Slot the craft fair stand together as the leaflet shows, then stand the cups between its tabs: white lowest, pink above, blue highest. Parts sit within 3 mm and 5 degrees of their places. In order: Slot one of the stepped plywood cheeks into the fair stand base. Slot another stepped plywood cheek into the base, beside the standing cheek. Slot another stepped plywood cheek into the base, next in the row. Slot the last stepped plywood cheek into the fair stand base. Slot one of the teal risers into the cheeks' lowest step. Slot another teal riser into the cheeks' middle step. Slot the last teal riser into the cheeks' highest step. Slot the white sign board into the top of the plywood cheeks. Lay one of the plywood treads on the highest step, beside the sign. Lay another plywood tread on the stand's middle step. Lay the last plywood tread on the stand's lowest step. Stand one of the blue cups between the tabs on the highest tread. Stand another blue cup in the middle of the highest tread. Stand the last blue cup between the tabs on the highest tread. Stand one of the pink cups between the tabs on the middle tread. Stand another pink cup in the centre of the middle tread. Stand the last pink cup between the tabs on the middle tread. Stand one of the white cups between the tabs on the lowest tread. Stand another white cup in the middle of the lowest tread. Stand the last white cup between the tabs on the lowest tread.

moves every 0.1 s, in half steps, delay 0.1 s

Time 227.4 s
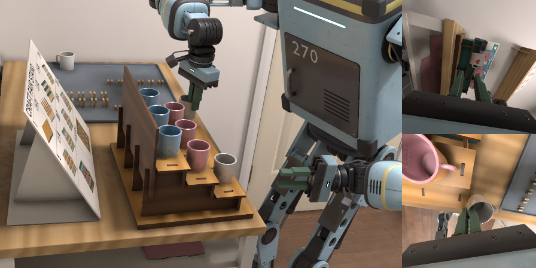C526 R519648578498600504436496577004e486588641 L572663525402500480500400500024e652625474

R530492394499510502500
R530494396499510502500e521498394
R531492397498510499500e527496397
R531492397498510499500e533496403
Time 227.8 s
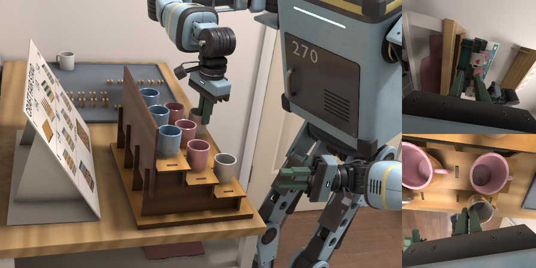C526 R525647555498600505442495581004e491588617 L572662525402500480500400500024e652624474

R529496403500508500500
R518504428499506502500
R511520461
R504518484
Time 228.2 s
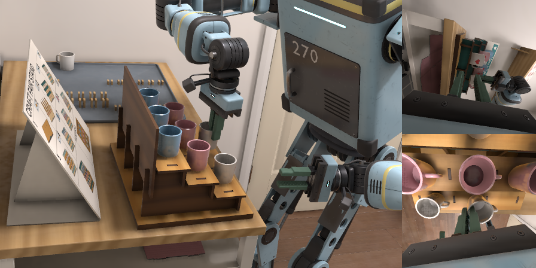C526 R531647537498600505447495585004e498589602 L572663525402500480500400500024e652625474

hold
hold
hold
R504506502500496500500
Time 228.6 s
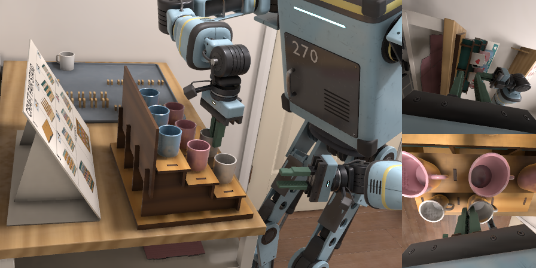C526 R531649536498600504447495585004e498590602 L572663525402500480500400500024e652625474

R507514504501492498500
R507516504501492498500
R504514502
hold
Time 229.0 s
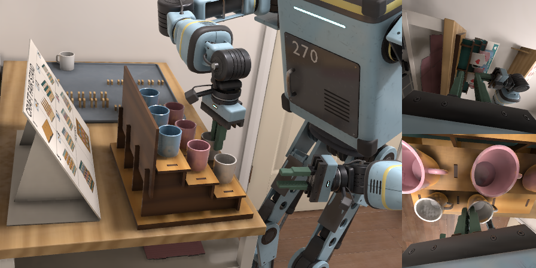C526 R532652536499600504443496582004e498592602 L572663525402500480500400500024e652625474

hold
hold
R500500500500500500517
hold
hold
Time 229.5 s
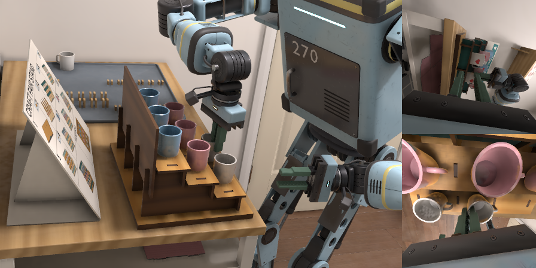C526 R532652536499600504443496582013e498592602 L572663525402500480500400500024e652625474

hold
R499488502
R500464500
R493444514500498500500
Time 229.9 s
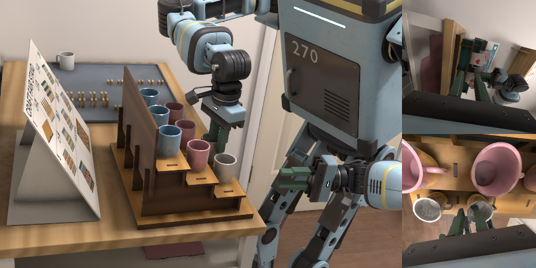C526 R532650536499600504443496582021e498590602 L572663525402500480500400500024e652625474

R485440539500494500500
R470458568500490500500e465472565
R462484589500486500500e461484588
R458504597500486500500e463498600
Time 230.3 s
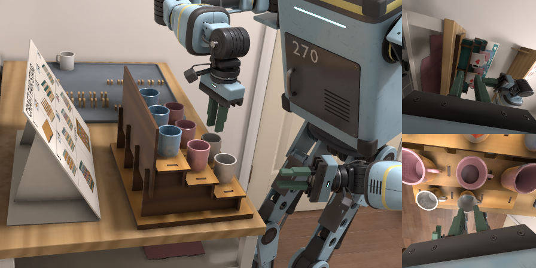C526 R528640547498600504438496579021e491585615 L572663525402500480500400500024e652624474

R457512599500486500500e470502606
R456510601500486500500e478500612
R458510602500484500500e487498614
R455510603502484501500
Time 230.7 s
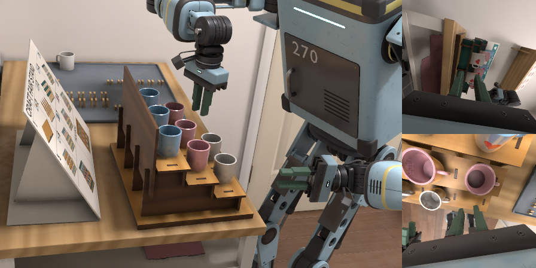C526 R519642569498600503430497572021e486585640 L572663525402500480500400500024e652625474

R454510600502486501500
R452510597502486501500
R448510595500486500500
R444510595500486500500
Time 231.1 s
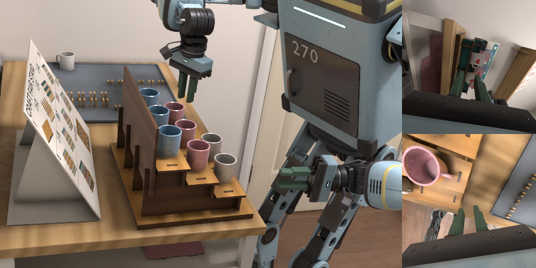C526 R509644590497600502422496563021e489584666 L572663525402500480500400500024e652625474

R440510593502486501500
R436508591502486501500
R434508588502486501500
R432508587502486501500
